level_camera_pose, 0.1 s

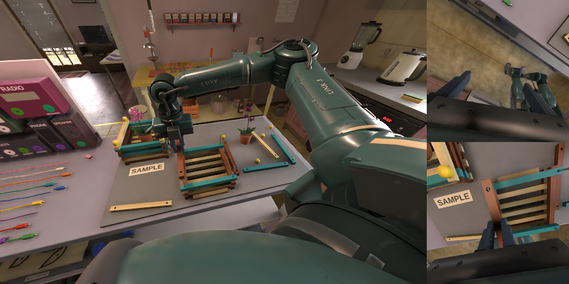R -119 351 345, 0 100 0, 97 0 23, 15. L -445 323 -41, 0 100 -1, 86 0 52, 110. Base. Head -31 43. Camera 513, 0 68 73, 100 0 0
R470588336500600500597500523015 L389581240500600499586500552110 B500500500 E500500

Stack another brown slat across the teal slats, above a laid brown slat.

R470589336500600500597500522000 E499500
